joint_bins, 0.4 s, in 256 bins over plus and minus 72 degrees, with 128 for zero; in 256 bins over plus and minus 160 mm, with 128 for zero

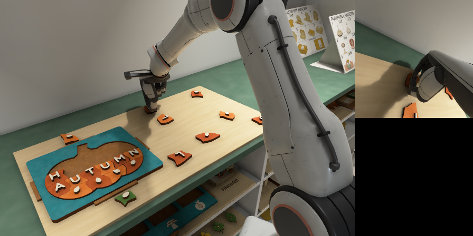R joints 35 31 92 -20 19 16, 668 -414 825, 6 -4 -100, 75 -66 7, 1, tips 25 49 155, 26 82 156, 9 62 101, -14 57 90, -30 56 81. Torso joints 397. Base. Camera 110 336 1313, 43 -75 -50, -87 -49 -3

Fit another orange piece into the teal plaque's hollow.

128 123 125 141 139 106 0 128 129 128 128 128 128 128 128 123 128 129 124 128 129 125 128 128 128 128
